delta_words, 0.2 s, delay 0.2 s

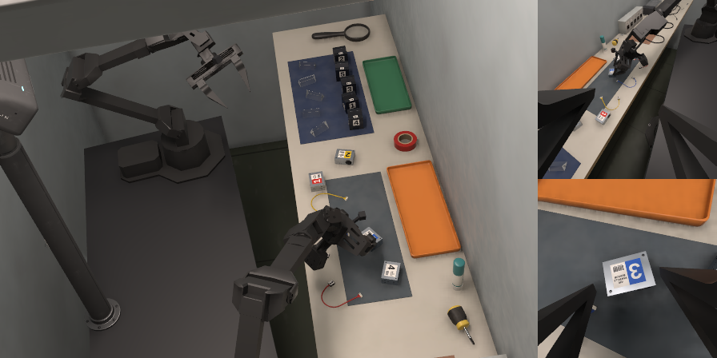R 30 1412 1094, 48 81 34, 58 -1 -81, 66. L -241 1134 1338, 51 56 -65, -86 29 -42, 66. Camera 1449, -10 73 68, 99 14 0

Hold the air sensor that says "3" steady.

R right 5 down 12 away 3 tipaway 0 L right 0 tipaway 0
